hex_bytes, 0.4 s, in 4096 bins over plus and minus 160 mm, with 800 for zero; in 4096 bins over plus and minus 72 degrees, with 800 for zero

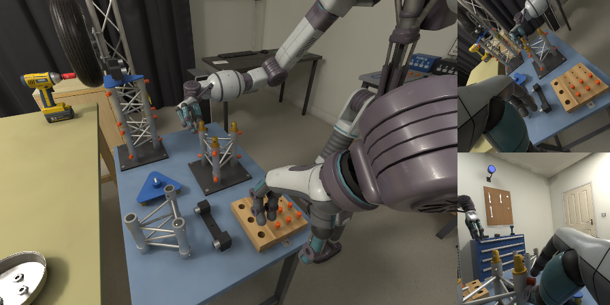R -128 416 709, 38 59 -71, -52 -50 -69, 9, tips 22 37 153, 24 79 155, 9 55 79. L 95 327 209, -7 99 -14, 53 -8 -85, 72, tips 21 -13 153, 34 -105 155, 9 -105 155. Base. Camera 1283, 0 60 80, 100 1 0

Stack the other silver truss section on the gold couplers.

7177EE6928017CD7EEE807F781080A7FF7F48098017F58616C65888947DC7FA76B9568007AE8018008588017FF869801800800800
